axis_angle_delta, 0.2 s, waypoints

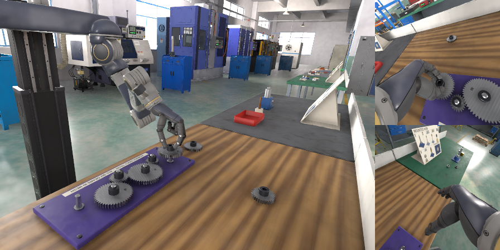R 517 -301 301, 27 20 -94, 34 -93 -10, 96, tips 15 -12 123, 21 106 124, 4 106 125, -13 107 122, -28 104 102. L 493 185 76, 18 -17 -97, -73 -69 -2, 17, tips 16 -30 124, 24 -63 125, 6 -62 125, -10 -43 56, -22 -41 51. Base. Camera 973 -281 379, -62 71 -33, 74 67 5

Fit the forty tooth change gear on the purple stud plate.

right position: 0.0 0.0 0.0; rotation: -0.22 -0.97 -0.13 0.1
left position: 0.0 0.0 -0.8; rotation: -0.26 -0.55 0.79 0.1; gripper: 0.2; thumb: 0.2 -2.1 -0.7; index: -0.2 1.1 -0.3; middle: 0.0 1.1 -0.5; ring: 0.0 0.0 0.0; little: 0.0 0.0 0.0
base: 0.0 0.0 0.0
